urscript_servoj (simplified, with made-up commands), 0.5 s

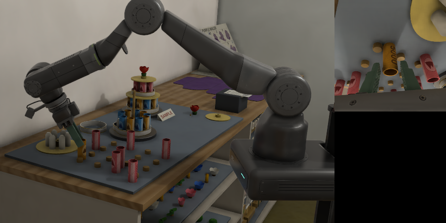R joints 8 71 46 -6 91 -11, 630 -174 71, -48 -4 -88, 7 -100 1, 35. Torso joints 474. Base. Camera 524 1281 595, -11 -95 -28, -99 9 5
servoj([0.1459, 1.2422, 0.8032, -0.1106, 1.5872, -0.1924])
rq_move(175)
set_torso([0.474])
set_base([0.000, 0.000, 0.0000])

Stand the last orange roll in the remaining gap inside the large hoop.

servoj([0.1456, 1.2420, 0.8037, -0.1100, 1.5881, -0.1926])
rq_move(207)
